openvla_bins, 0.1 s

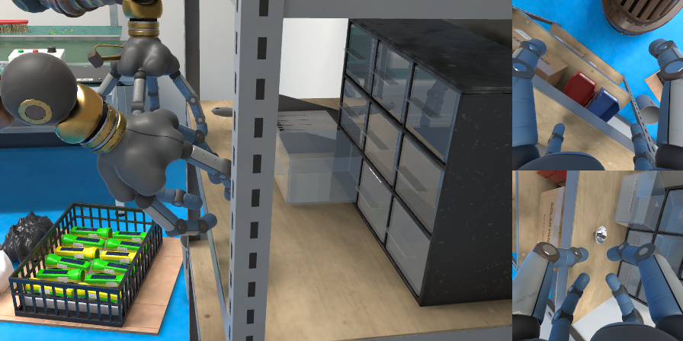R -66 37 816, 62 45 64, 77 -23 -59, 48, tips 0 -34 179, 34 0 179, 0 34 179, -34 0 179. L -219 -86 1148, -2 96 29, -100 -1 -3, 195, tips 0 110 179, 110 0 179, 0 -110 179, -110 0 179. Camera 479, 4 -90 -44

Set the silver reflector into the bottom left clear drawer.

133 128 134 127 126 141 63 128 128 128 128 128 128 128 128 128 128 128 128 128 128 128 128 128 128 255 128 128 128 128 128 128 128 128 128 128 128 128
